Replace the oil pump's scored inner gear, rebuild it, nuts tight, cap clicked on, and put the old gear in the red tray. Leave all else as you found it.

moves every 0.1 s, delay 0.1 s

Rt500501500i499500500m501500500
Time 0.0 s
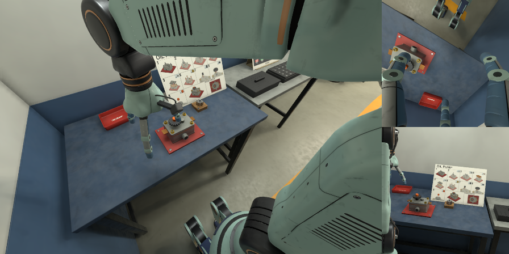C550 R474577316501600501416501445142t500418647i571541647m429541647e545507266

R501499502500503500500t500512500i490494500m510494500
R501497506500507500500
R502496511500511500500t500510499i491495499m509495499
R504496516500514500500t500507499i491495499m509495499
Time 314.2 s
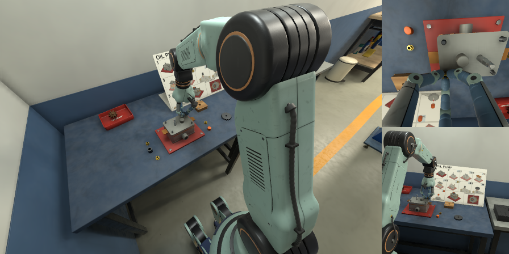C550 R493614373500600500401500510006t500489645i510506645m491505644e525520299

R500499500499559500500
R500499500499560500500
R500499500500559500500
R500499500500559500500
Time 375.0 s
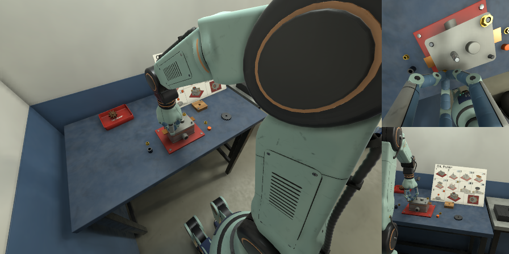C550 R481613345501600506595501469000t500493643i508504644m493504644e529512282

R499493500500453497500t500489503i507505502m492504502
R499489500500443497500t500488504i509506503m490505503
R500490500500440497500t500491503
R501494500500441497500t500497501i504502502m496503502
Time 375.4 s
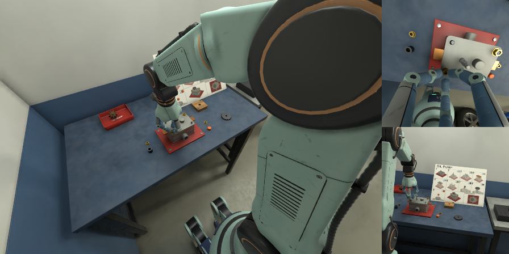C550 R481610345501600506593497537017t500483646i514508646m486508645e530511281

R500498500500441496500
R499500500500441496500
R500500500499441496500
R501500500499441497500
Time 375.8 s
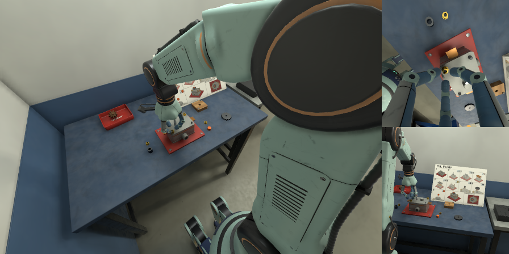C550 R481609345501600507540494592022t500481647i516509647m484510647e530511280

R500500500499441497500
R500500500500440497500
R500500500500440496500
R500500500500441496500
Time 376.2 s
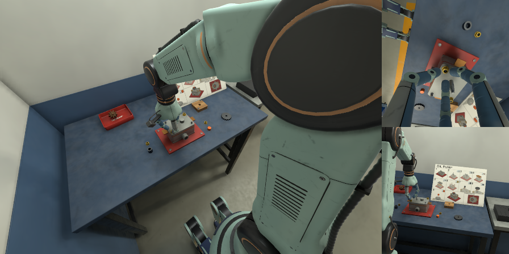C550 R481609345501600506443495582022t500481647i516509647m484510647e530511280

R499501500500441497500
R500500500500440497500
R500500500500442496500
R500500500500441496500
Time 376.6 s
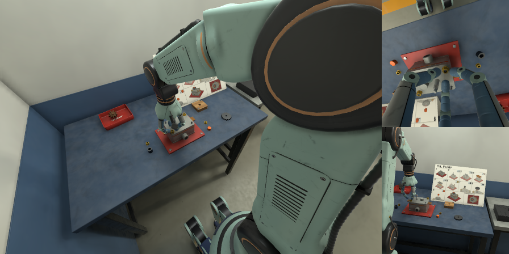C550 R481609345501600506400500508022t500481647i516509647m484510647e530511280

R500500500499440496500
R500500500500441497500
R500501500500441497500
R500505500500441496500
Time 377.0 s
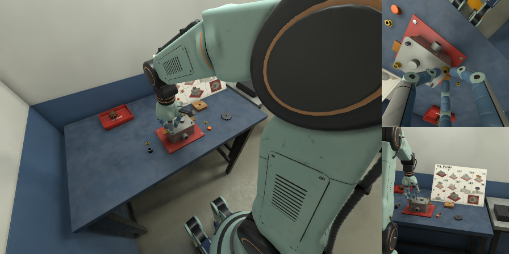C550 R481609345501600506432505427022t500481647i516509647m484510647e530511280

R500510500500440496500
R500512500500441497500
R501510500500445497500
R500505500500466498500
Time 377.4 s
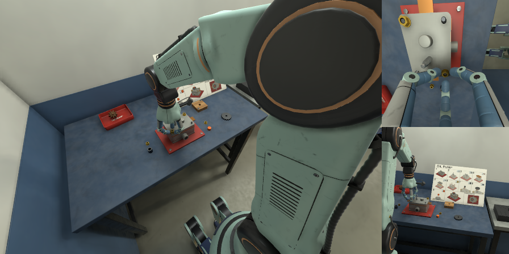C550 R481613345501600506513506401022t500481647i516509647m484510647e529512281

R500502500500487499500
hold
hold
R500500500500503500500t500505500i495497500m504497500
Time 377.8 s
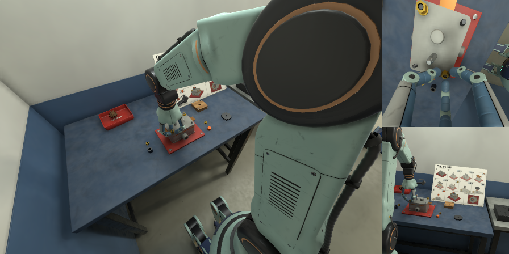C550 R481614345501600506534505406022t500481647i516509647m484510647e529512282

R500500500500508501500
R500500500500527502500t500505500i495497500m505497500
R500500500500548503500t500503499i496498498m504498498
R500500500500557503500t500510495i487493492m513493492
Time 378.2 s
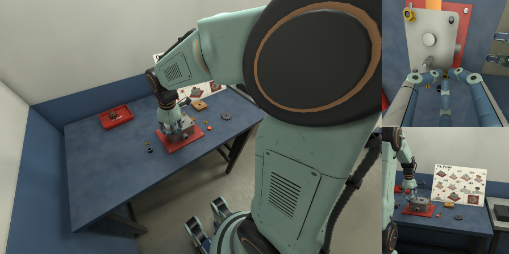C550 R481614345501600506505506400012t500486647i512506647m488507647e529512282

R500500500500558503500t500518490i478488484m521487485
R500500500500559503500t500519489i477487483m522486484
R500499499500560503500t500520488i476486482m524486482
R500499500500560504500i476486482
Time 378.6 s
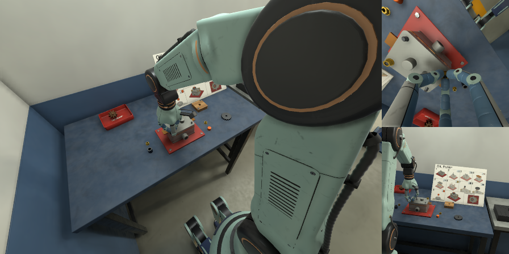C550 R481614345501600506427505432007t500488646i509506645m490506645e529512282

R500499500500560504500m525486481
R500499500500559503500t500520488
R500499500500558503500
R500499500501559503500
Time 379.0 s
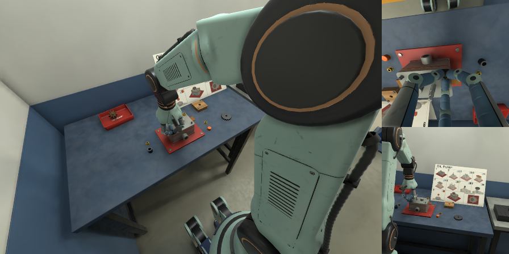C550 R481614345501600506400501504007t500488645i509506645m489506645e529512282

R500499500501560503500
R501499500500559504500i476485481m526486480
R501499500500558504500
R501499499500559504500
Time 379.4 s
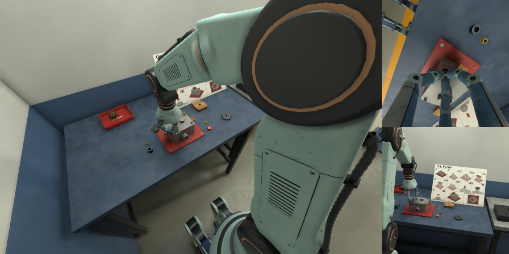C550 R481614345501600506449495586007t500489645i509506645m490506645e529512282

R500499499500559503500t500519488m525485481
R500498500500559503500
R501498500501559503500
R501498499501560504500
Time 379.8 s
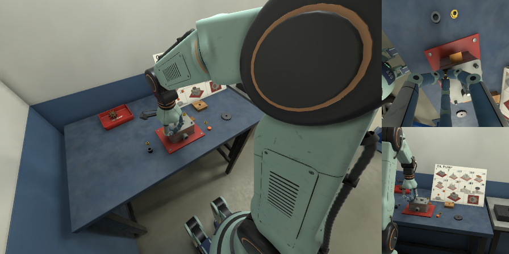C550 R481614345501600505524494597007t500489645i510506645m490506645e529512282

R500499499501560504500
R500499499500558503500
R500499499500558503500
R501499499500559503500
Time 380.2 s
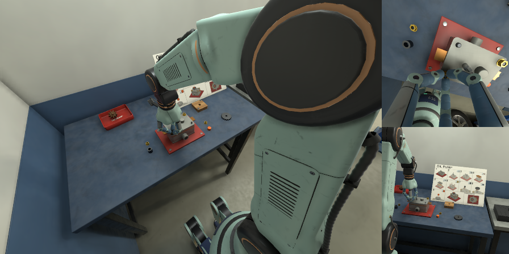C550 R481614345501600506595497532007t500489645i510505645m490506645e529512282

R501499499500556503500
R500498499500535502500
R500498499500512501500
hold
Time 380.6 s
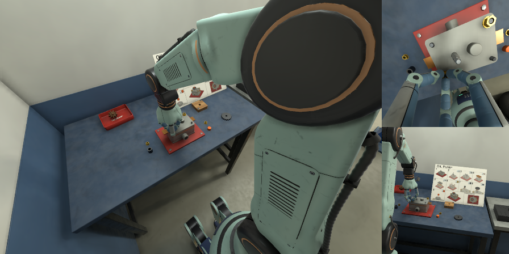C550 R481614345501600506595501469007t500489645i510505645m490506645e529512282

hold
R499500500t500514491i478489483m521488483
R499498500500495499500t500508495i484493489m514491489
R499496500500475498500t500497501i497500498m502499498
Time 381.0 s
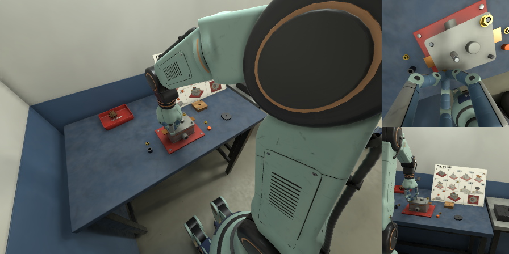C550 R481613345501600506595501469000t500493643i508503644m493504644e529512282

R499493500500453498500t500489503i507506502m492504502
R499489500500443497500t500489504i508506503m490505503
R500490500500441497500
R501494500499441497500
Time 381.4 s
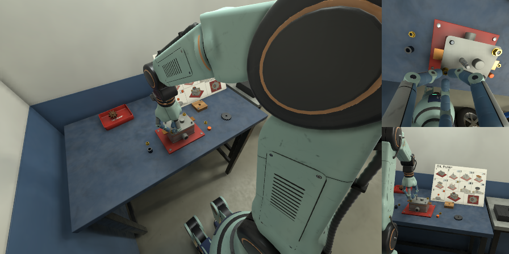C550 R481610345501600506597497526013t500484646i512507645m488507645e530511281

R501498500500441497500m499501500
R500500500500440496500
R500500500500440496500
R500500500499440496500
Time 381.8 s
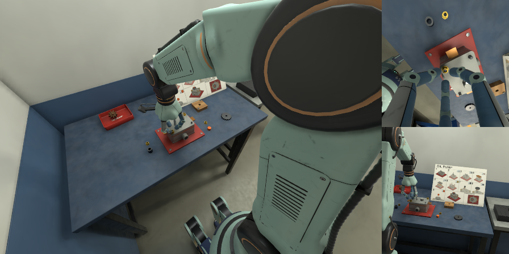C550 R481609345501600506540494591021t500482647i516509647m484509646e530511280

R500500500499441497500
R500500500500441497500
R500500500500440497500
R500500500500441496500
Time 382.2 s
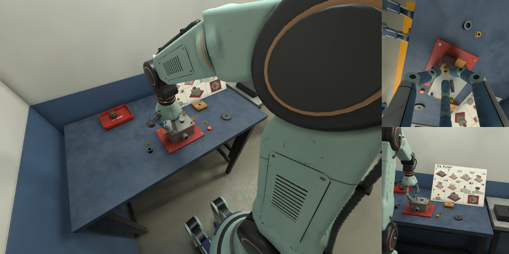C550 R481609345501600506444495582021t500482647i516509647m484509646e530511280

R500500500500441496500
R500500500499441496500
R500500500499440497500
R500500500500440497500
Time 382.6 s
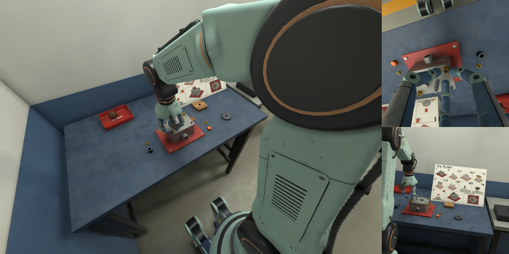C550 R481609345501600506400501508021t500482647i516509647m484509646e530511280

R500500500500441497500
R500500500500441496500
R500501500500441496500
R500505500500441497500
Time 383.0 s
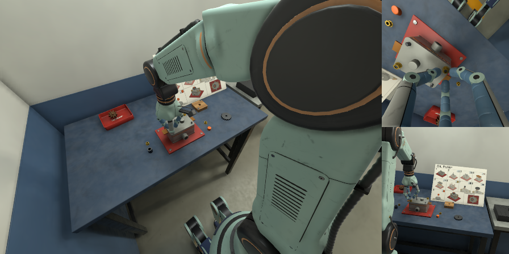C550 R481609345501600506424505435021t500482647i516509647m484509646e530511280

R500510500500441497500
R500512500500440497500
R500510500500444497500
R500506500500466498500
